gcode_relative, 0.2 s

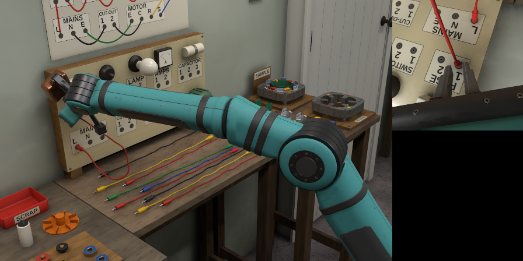R 1083 -183 220, 62 -58 -52, 33 80 -50, 19. Base. Camera 294 852 723, 34 -84 -41, -93 -37 -3

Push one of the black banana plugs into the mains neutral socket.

G91 G1 X-18.2 Y1.8 Z23.0 A3.2 B1.9 C4.8 S19.2
